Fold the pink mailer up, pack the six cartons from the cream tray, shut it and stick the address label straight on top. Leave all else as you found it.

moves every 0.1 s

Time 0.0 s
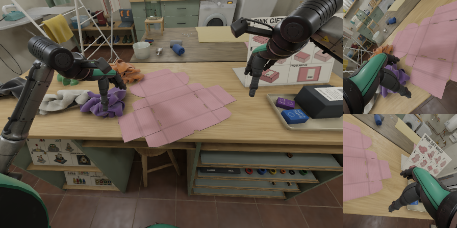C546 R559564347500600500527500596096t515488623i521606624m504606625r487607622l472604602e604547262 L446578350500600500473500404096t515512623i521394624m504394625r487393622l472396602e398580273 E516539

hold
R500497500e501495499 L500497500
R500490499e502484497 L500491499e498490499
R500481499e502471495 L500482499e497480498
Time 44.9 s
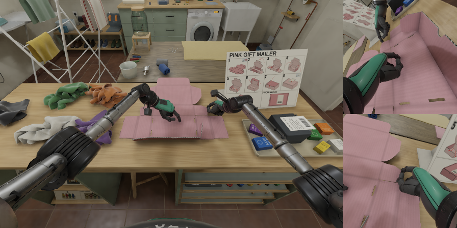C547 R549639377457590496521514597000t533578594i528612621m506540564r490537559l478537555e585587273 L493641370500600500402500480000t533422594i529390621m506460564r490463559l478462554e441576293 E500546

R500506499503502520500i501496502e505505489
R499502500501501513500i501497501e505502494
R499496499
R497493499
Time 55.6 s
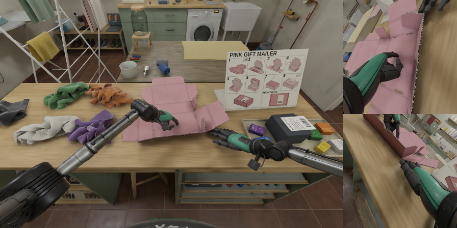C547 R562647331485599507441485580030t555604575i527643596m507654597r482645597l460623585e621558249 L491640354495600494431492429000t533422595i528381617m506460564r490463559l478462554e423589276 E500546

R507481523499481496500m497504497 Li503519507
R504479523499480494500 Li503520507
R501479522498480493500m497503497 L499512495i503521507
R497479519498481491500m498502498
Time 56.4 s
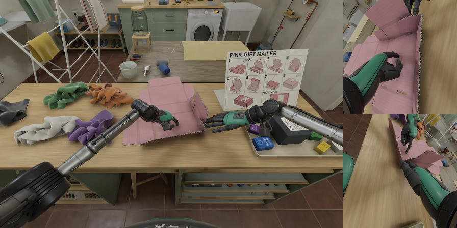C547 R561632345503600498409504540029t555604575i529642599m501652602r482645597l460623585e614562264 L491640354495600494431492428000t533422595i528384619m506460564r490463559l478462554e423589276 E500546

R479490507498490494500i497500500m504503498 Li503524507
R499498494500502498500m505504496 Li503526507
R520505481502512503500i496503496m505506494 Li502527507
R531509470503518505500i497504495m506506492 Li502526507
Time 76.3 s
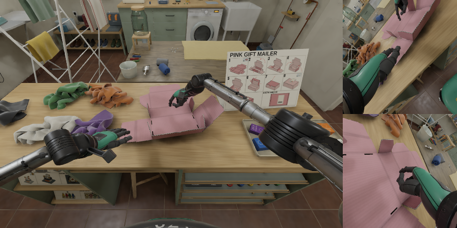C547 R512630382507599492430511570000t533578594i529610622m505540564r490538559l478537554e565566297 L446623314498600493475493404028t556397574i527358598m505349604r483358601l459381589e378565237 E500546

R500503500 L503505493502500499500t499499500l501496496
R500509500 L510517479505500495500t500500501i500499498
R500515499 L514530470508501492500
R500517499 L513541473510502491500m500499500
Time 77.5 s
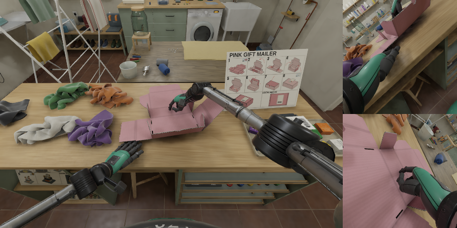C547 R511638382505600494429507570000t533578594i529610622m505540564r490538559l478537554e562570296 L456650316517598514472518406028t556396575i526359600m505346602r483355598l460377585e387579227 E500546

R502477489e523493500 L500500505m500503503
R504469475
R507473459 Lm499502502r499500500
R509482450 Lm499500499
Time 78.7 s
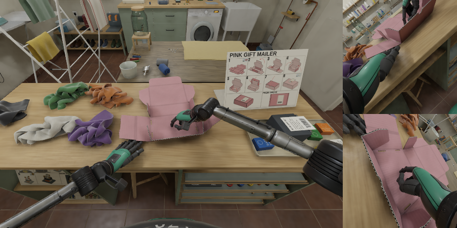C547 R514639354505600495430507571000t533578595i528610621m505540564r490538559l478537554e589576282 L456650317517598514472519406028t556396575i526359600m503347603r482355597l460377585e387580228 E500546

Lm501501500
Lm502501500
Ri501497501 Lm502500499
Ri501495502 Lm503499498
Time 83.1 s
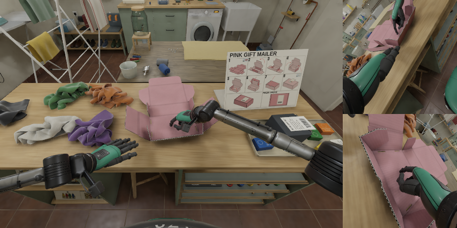C547 R513639354502600497430504572000t533578595i529611621m505540564r490538559l478537554e589575282 L449633307503600504449505414028t556396575i527356597m504350606r482355597l460377585e373549241 E500546

L531503483497501502500
L539505486496501503500e513537511
Ri500477505 L541507493496501503500
L541509501497502502500
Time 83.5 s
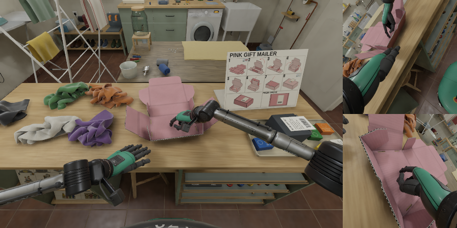C547 R513639354502600497431504572000t533578595i529611621m505540564r490538559l478537554e589575282 L463635302499600499447499415028t556396575i527356597m504350606r482355597l460377585e377562245 E500546

Ri500476505 L540510507497501502500
L538510514496501502500
L532506518496501502500
L517498518
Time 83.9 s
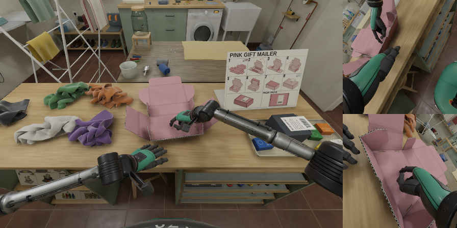C547 R513639354502600497430503572000t533578595i529611621m505540564r490538559l478537554e589575282 L478639306497600494446493416028t556396575i527356597m504350606r482355597l460377585e389578253 E500546

Ri500476505 L504490517
L497486517
Ri500475505 L497487518
L497489520
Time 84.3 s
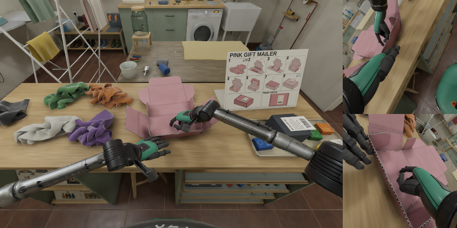C547 R513639354502600497430504572000t533578595i529610621m505540564r490538559l478537554e589575282 L479634312496600493446493416028t556396575i527356597m504350606r482355597l461378586e391578257 E500546

L498493515l499499499
L500498502
L501502490501500500500
L503504483r499498498l499500499
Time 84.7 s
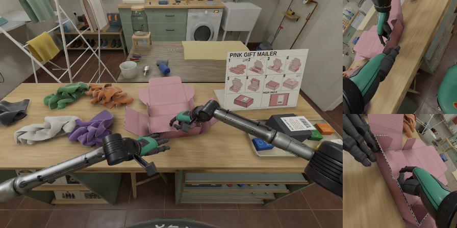C547 R513639354502600497430504572000t532578594i529610621m505540564r490538559l478537554e589575282 L478633313496600494446493416028t556396575i527356597m504350606r482355598l460377586e391578257 E500546

L503504484r500500499l500499499
L502502491l500500499
L500501497
Ri500475506
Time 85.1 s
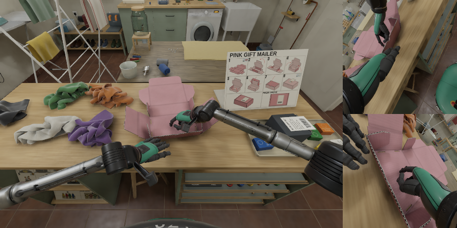C547 R513639354502600497430503572000t532578594i529610621m505540564r490538559l478537554e589575282 L479634309496600494446493416028t556396575i527356597m504350606r482356597l460377585e390578255 E500546

hold
L500499501
R504512493 L494487504500504501500
R504508493i500475505 L486472507501509502500
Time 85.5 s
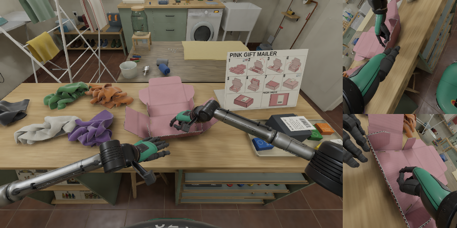C547 R513639354503600497430504572000t532578594i529609622m505540564r490538559l478537554e589575282 L477631310495600495443493418028t556396575i527356597m504350606r482356597l460377585e390577256 E500546

R503504494 L477463512502512503500
R503502494 L471464515502512502500
R503499495i498479503 L467469518502510502500
R503497496i499486502 L466473520501509502500
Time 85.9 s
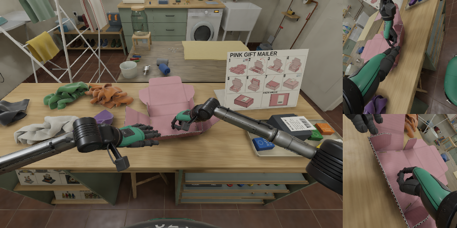C547 R514637352505600494430508571000t532578594i530592626m505540564r490538559l478537554e590574282 L466617316492600499431493428028t556396575i527356597m504350606r482356597l460377585e381564255 E500546

R502494498 L464476522501508502500
R499490500i500501500 L463478523501508502500
R496486502498500498500i501511498 L462480523501507501500
R494484501498499498500i501518496 L463482522501506501500
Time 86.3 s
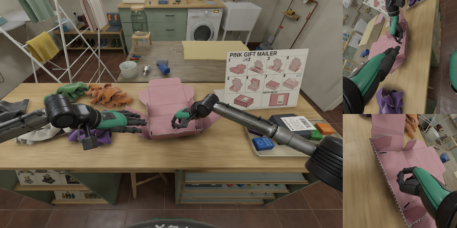C547 R513633352508599492430511571000t532578595i530595625m505540564r490538559l478537554e589573283 L451608324490599501424493435028t556396575i527356597m504350606r482356597l460377585e376553252 E500546

R496489500i499516496 L473488516501504501500
Ri499511497 L487495507
hold
R501500500
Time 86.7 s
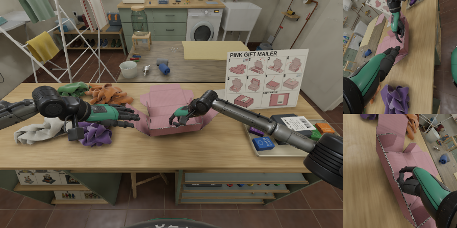C547 R512631352509599491430512570000t532578595i529609622m505540564r490538559l478537554e589572284 L446606327489599502423493437028t556396575i527356597m504350606r482356597l460377585e375550251 E500546

hold
hold
hold
L500500499
hold
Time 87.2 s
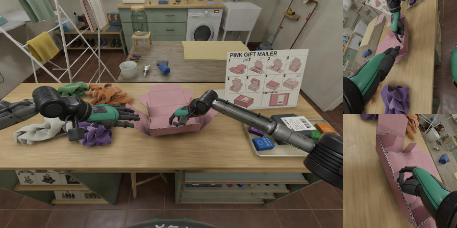C547 R512631352509599491429512570000t532578595i529609621m505540564r490538559l478537554e589572284 L446606327489599502423493437028t556396575i527356597m504350606r482356597l460377585e375550251 E500546

L501500499
hold
hold
hold
B501497503
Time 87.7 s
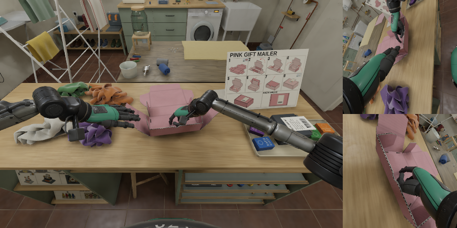C547 R512631352509599491429512570000t532578595i529609621m505540564r490538559l478537554e589572284 L446606327489599502423493437028t556396575i527356597m504350606r482356597l460377585e375550251 E500546

B503487515
B508471531
B512458545
B514454549
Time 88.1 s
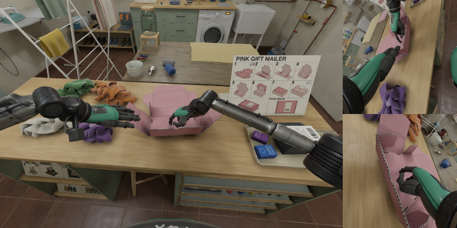C547 R513631352509599492430512570000t532578595i529609621m505540564r490538559l478537554e588572283 L446606327489599502423493437028t556396575i527356597m504350606r482356597l460377585e374550253 E500546

R505501502 B512459544
B508472530
hold
hold
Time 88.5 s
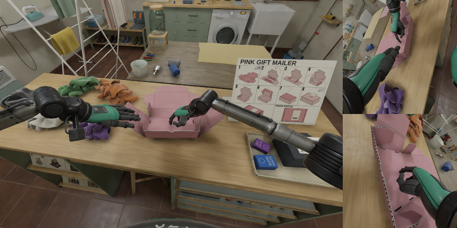C547 R512631352508599491429512570000t532578595i529609621m505540564r490538559l478537554e587572284 L446606327488599502423492437028t556396575i527356597m504350606r482356597l460377585e373550250 E500546

hold
hold
hold
hold
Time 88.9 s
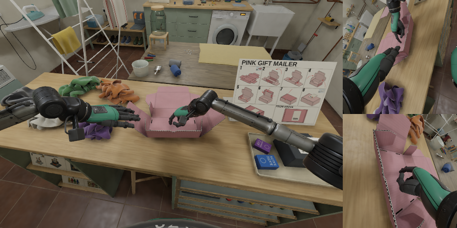C547 R512631352509599491429512570000t532578595i529609621m505540564r490538559l478537554e588572284 L446606327489599502423493437028t556396575i527356597m504350606r482356597l460377585e374550251 E500546

hold
hold
L497500499
hold
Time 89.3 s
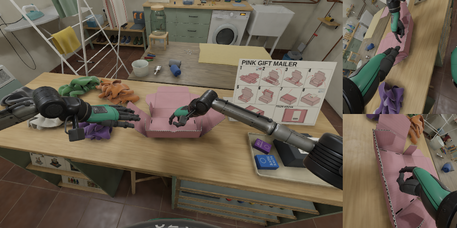C547 R512631352509599491430512570000t532578595i529609621m505540564r490538559l478537554e589572284 L446606327489599502423493437028t556396575i527356597m504350606r482356597l460377585e375550251 E500546

hold
Lt507505503i500503504m500497497r500500501
Lt521527516i499513513m501507505r501514512l501504505
Lt518556535i498522520m502523515r503565522l504533519
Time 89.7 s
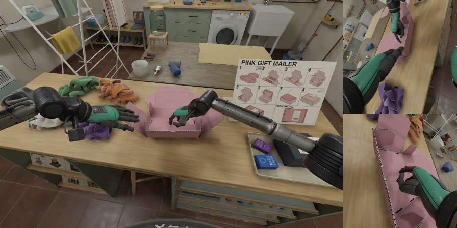C547 R512631352509599491429512570000t532578595i529609621m505540564r490538559l478537554e588572284 L446606327489599502423493437036t569410584i526364606m505354610r483364606l460380588e374550251 E500546

Lt489581544i498528520m502538518r507598492l514571507
Lt444591534m501535511r507583457l518576475
Lt444565516i499513507l511548457
Lt466531502i499509504m500508501l506514468
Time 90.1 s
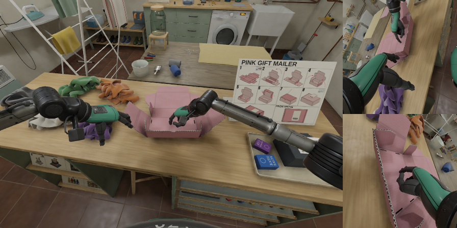C547 R512631352509599491429512570000t532578595i529609621m505540564r490538559l478537554e589572284 L446606327489599502423493437096t524505625i524389622m506392625r490460573l478462566e375550251 E500546

Lt489513497r500501493l504501491
L501500501t493500500i500505502m500503500r500500495l501499497
R497501497 L505500512501502500500t494492500i500508502m500508500
R494502493501500501500 L511501527502504499500t496489501i500513501m500512500
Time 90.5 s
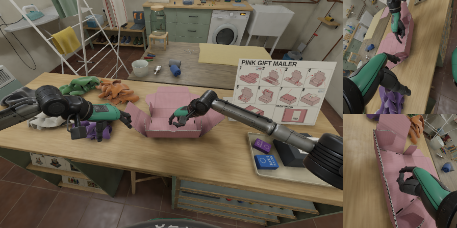C547 R512632352509599492430512570000t532578595i529609621m505540564r490538559l478537554e589572285 L447606330489599503422493438090t515504625i524399626m506399625r490460567l479461560e375551252 E500546

R493506491 L515502537503505499500t499488500i500513500m500512500l500500499
R494509493501501501500 L516503539504506499500t500490500i500510500m500512500
R496510496 L516503539504506499500t500490500i500511500m500512500
R498508498 L515503539504506499500t500488500i500512500m500512500
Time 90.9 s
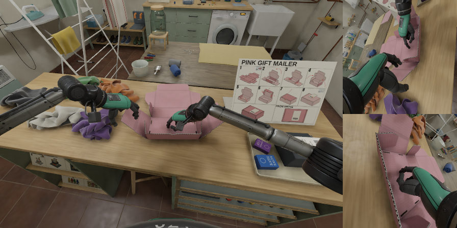C547 R509635349508599493430511571000t532578595i529609621m505540564r490538559l478537554e588574283 L454608346491599508417497445062t515491625i524415626m506414625r490460566l479461560e383561264 E500546

R500506500 L515503538505507499500t500489500i500511500m500512500
R500505500 L515504538505507499500t500490500i500511500m500512500
R500505500 L516504538505507499500t500491500i500512500m500512500
R500506500 L516505538506508499500t500491500i500506500m500505500
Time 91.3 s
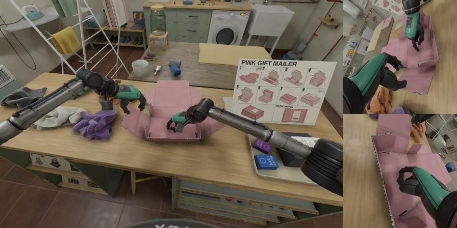C547 R509637349508599493430511571000t532578595i529609621m505540564r490538559l478537554e588575283 L460609361494599514412501453034t515479625i524429626m506429626r490460566l479461560e393566275 E500546

R500506500 L515506538506509498500t500497500i500505500m500505500
R500506499 L515507538507509498500t500496500
R500507499i500501500 L515507537507510498500t500495498i500505499m500505499r500500499l500500499
R500509499 L514509535508511498500t500498500i500501500m500501500l501500500
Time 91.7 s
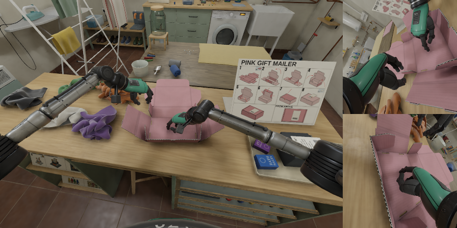C547 R509638350506600494430509571000t532578595i529609622m505540564r490538559l478537554e587576283 L466612377499597523406507466024t515473624i524434625m506434625r490460566l478461559e405568285 E500546

R501510499 L511512531508512498500
R501512499i500502499 L509513527508513498500
R500514499 L506514520508513498500
R500516500i500502499 L504514513508512498500
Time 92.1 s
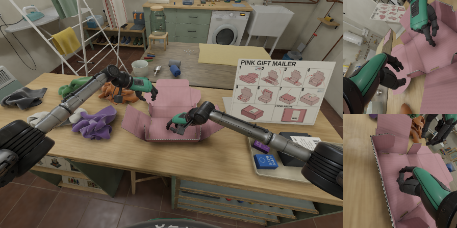C547 R509639350504600496430506571000t532578595i528609621m505540564r490538559l478537554e588576282 L470617386507594532402512484026t515474625i524433626m506433626r490460566l479461560e416569291 E500546

R501516499 L501511507506508498500
hold
R501515499 L498503503
hold
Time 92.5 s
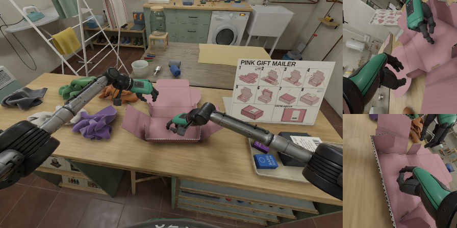C547 R509639350503600497429504571000t532578595i528609621m505540564r490538559l478537554e588577282 L470619387510593536401514490026t515474625i524433626m506433626r490460566l479461560e418570292 E500546

hold
L499501503
hold
Ri501503500 L499502504
L498502506
Ri501502500
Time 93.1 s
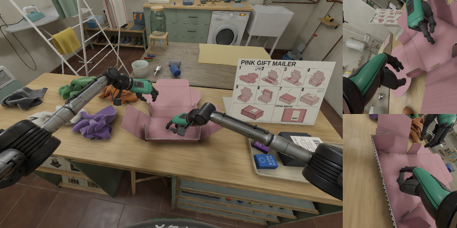C547 R509639350503600497429504571000t532578595i529613621m505540564r490538559l478537554e588577282 L470619388509593536402514490026t515474625i524433626m506433626r490460566l479461560e419570292 E500546

Ri500500501
Ri500498501
hold
Ri499495502
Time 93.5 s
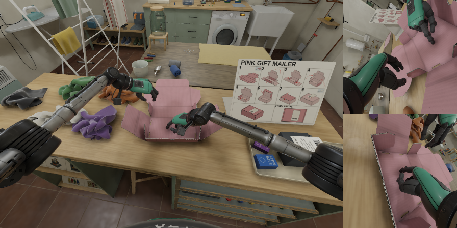C547 R509639350503600497430504571000t532578595i529614620m505540564r490538559l478537554e588577282 L470619388509593536402514490026t515474625i524433626m506433626r490460566l479461560e419570293 E500546

Ri500496501 L499504502
R501513499 L500509500
L500514498
L500516498
